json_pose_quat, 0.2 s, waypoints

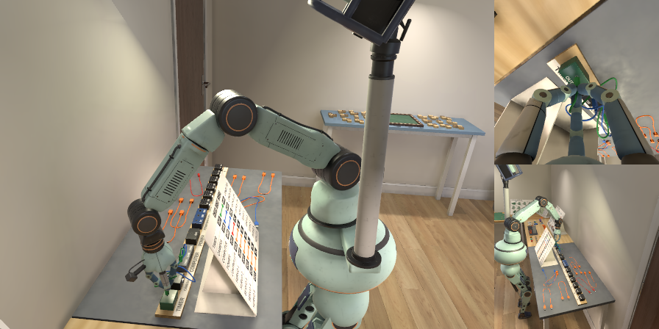R 462 212 83, -14 -13 -98, 47 -88 5, 2, tips 0 -9 146, 8 5 147, -8 4 146. Base. Camera 190 1021 843, 6 -91 -41, -100 -8 4
{"arm": {"position": [0.462, 0.212, 0.083], "rotation": [0.047, 0.966, 0.240, -0.086], "gripper": 0.002, "thumb": [0.000, -0.009, 0.146], "index": [0.008, 0.005, 0.147], "middle": [-0.008, 0.004, 0.146]}, "base": [0.000, 0.000, 0.000]}

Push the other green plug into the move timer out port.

{"arm": {"position": [0.461, 0.211, 0.081], "rotation": [0.047, 0.965, 0.240, -0.094], "gripper": 0.000, "thumb": [0.000, -0.006, 0.145], "index": [0.006, 0.003, 0.146], "middle": [-0.002, 0.004, 0.143]}}
